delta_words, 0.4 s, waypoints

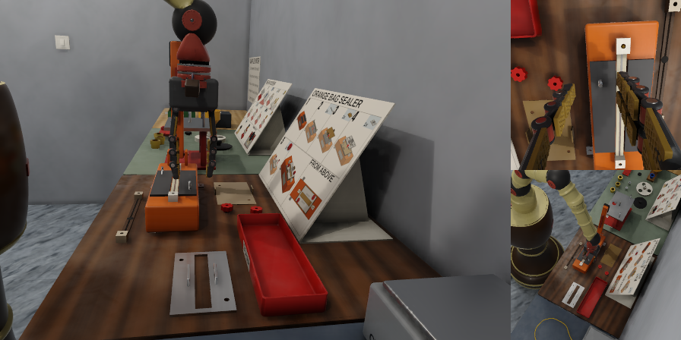R -119 203 701, -1 100 0, -99 -1 -17, 54. Base. Camera 312, 1 28 96, 100 -5 0

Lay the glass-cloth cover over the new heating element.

R right 71 down 15 away 140 tipaway 0 open 58 B500500500
